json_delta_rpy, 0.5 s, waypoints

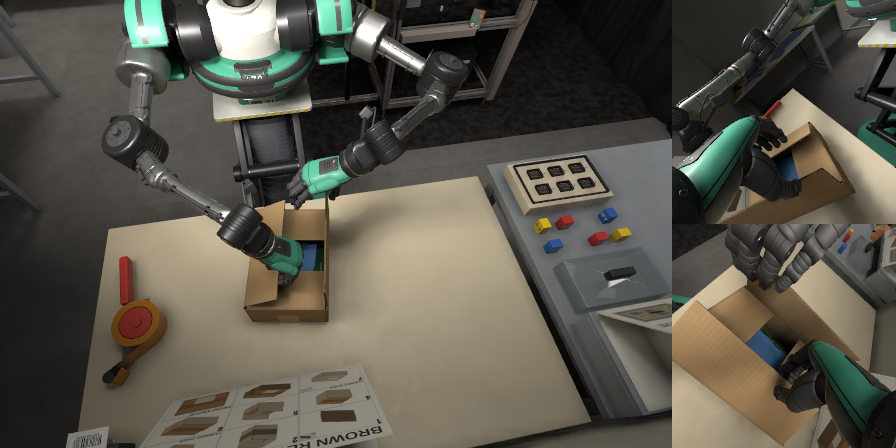R 561 -8 947, -4 -34 -94, 3 94 -34, 4, tips 15 36 124, 21 57 126, 3 53 125, -13 53 123, -28 52 110. L 443 100 1029, -2 -14 -99, 14 98 -14, 60, tips 15 -10 125, 21 -84 126, 4 -84 125, -12 -86 122, -27 -88 109. Base. Camera 924 60 1711, -50 9 -86, 17 98 0

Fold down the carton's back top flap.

{"right": {"position": {"x": 0.9, "y": 2.8, "z": -2.5}, "rotation": {"roll": 2.3, "pitch": 0.0, "yaw": -1.6}, "grip": 0.31, "thumb": {"thumb_x": 0.8, "thumb_y": -14.2, "thumb_z": -0.7}, "index": {"index_x": 0.0, "index_y": 11.1, "index_z": -1.2}, "middle": {"middle_x": 0.5, "middle_y": 13.2, "middle_z": -0.2}, "ring": {"ring_x": 1.0, "ring_y": 13.4, "ring_z": -1.2}, "little": {"little_x": 0.1, "little_y": 16.9, "little_z": 0.1}}, "left": {"position": {"x": 0.6, "y": 0.2, "z": -0.3}, "grip": 0.63, "thumb": {"thumb_x": 0.1, "thumb_y": 0.3, "thumb_z": 0.0}, "index": {"index_x": 0.0, "index_y": 0.1, "index_z": 0.0}, "middle": {"middle_x": 0.0, "middle_y": -0.2, "middle_z": 0.0}, "ring": {"ring_x": -0.1, "ring_y": -0.2, "ring_z": 0.0}, "little": {"little_x": -0.1, "little_y": 0.1, "little_z": -0.4}}, "base": {"forward": 0.1, "left": -0.1, "turn_left": 0.0}}
